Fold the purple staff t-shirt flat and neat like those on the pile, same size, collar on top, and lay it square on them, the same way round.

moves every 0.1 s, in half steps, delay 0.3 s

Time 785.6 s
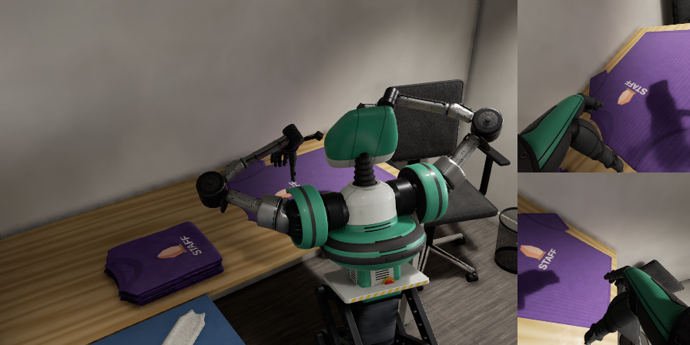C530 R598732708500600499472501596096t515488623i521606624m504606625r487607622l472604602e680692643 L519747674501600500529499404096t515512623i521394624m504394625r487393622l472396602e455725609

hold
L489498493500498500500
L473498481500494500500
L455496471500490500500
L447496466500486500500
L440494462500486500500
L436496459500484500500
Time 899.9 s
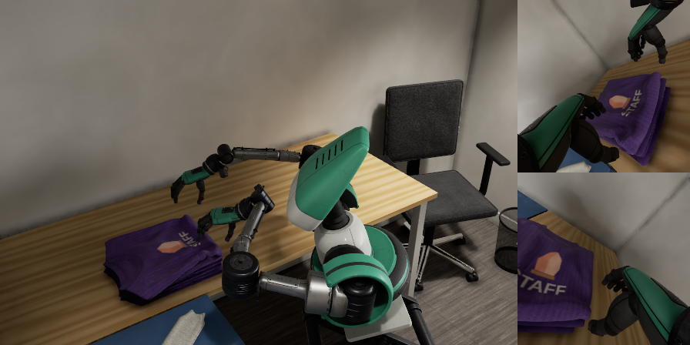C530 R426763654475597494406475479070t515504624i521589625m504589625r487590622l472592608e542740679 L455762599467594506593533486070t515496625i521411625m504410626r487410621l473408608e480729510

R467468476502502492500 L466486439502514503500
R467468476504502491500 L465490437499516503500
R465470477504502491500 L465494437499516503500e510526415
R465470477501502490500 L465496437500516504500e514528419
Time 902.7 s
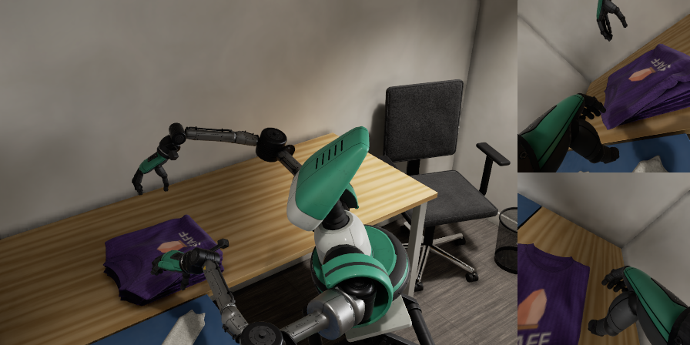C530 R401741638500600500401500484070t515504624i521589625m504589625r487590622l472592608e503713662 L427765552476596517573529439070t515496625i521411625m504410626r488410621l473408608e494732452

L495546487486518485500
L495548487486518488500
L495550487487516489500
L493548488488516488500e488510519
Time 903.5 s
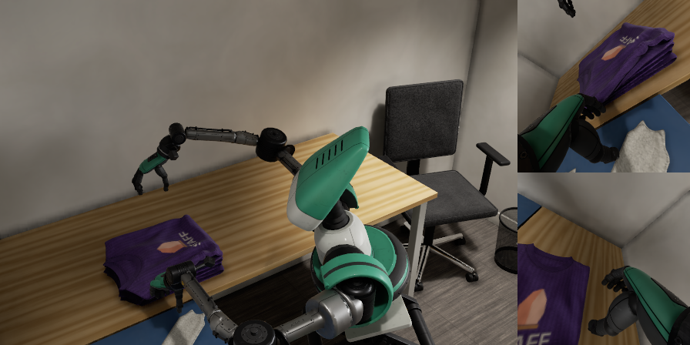C530 R401741638500600500401500484070t515504624i521589625m504589625r487590622l472592608e503713662 L425783546497600502559504419070t515496625i521411625m504410626r488410621l473408608e490735457

L496520500495506496500
L496508505
L495500510
L493498511
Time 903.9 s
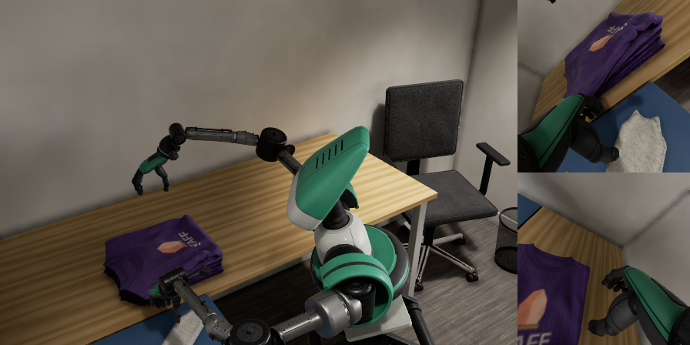C530 R401741637500600500401500484070t515504624i521589625m504589625r487590622l472592608e504713662 L424791545502600496552496415070t515496625i521411625m504410626r488410621l473408608e488738460

L491498512
L492498514
L491498517
L491498517
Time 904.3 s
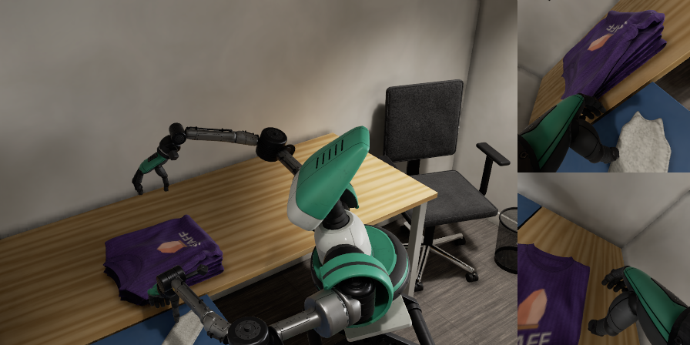C530 R401741637500600500401500484070t515504624i521589625m504589625r487590622l472592608e504713662 L423791547503600496552495415070t515496625i521411625m504410626r488410621l473408608e487739463

L489500516
L489500516
L490500518
L490498518
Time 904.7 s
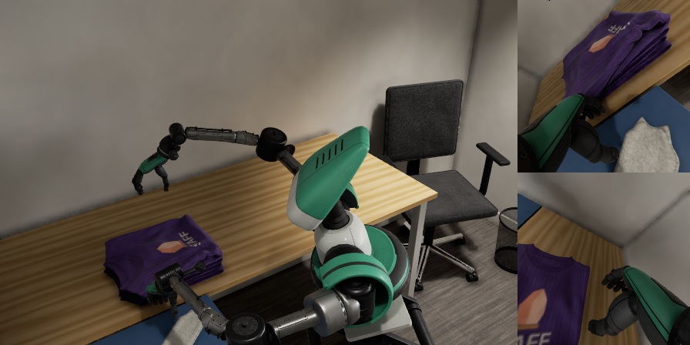C530 R401741638500600500401500484070t515504624i521589625m504589625r487590622l472592608e504713662 L421791550503600496552495415070t515496625i521411625m504410626r488410621l473408608e485739466

L491498517
L491500517
L490500515
L491498517
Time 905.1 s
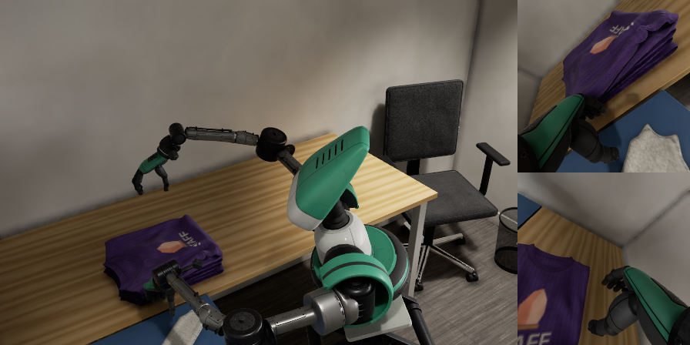C530 R401741637500600500401500484070t515504624i521589625m504589625r487590622l472592608e504713662 L419791553503600496552495415070t515496625i521411625m504410626r488410621l473408608e484739470

L492498514
L492500514e495492515
L493500511m500499499e495492515
L495500510e496496512
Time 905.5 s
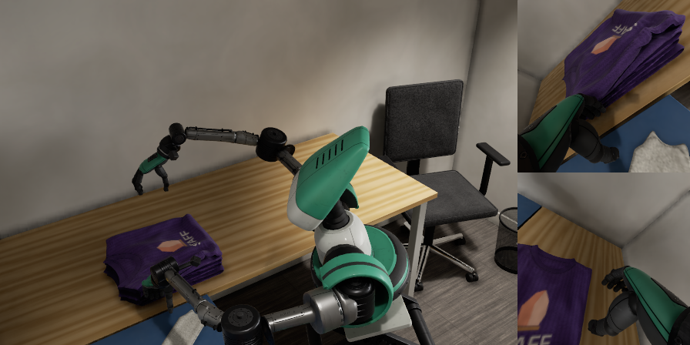C530 R401741637500600500401500484070t515504624i521589625m504589625r487590622l472592608e504713662 L417791556503600496552495415070t515496625i521411625m504411626r488410621l473408608e482740474

Le498500508
Lm500498500
L501498502
hold
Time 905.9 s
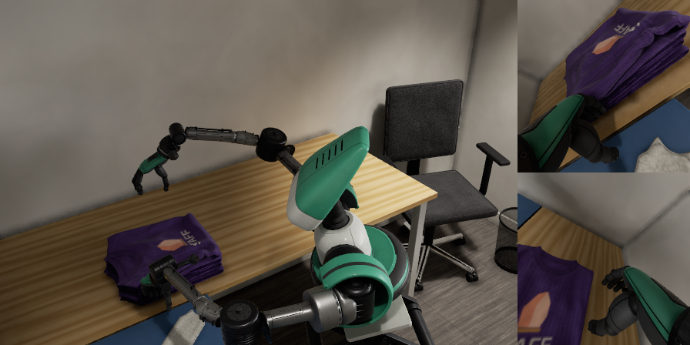C530 R401741637500600500401500484070t515504624i521589625m504589625r487590622l472592608e504713662 L415791558503600496552495415069t515496625i521411625m504412625r488410621l473408608e481739476

Lm500498500
L502498499
L504498495 B501498500
L507498491m500498500 B503496500
L510500489 B505494500
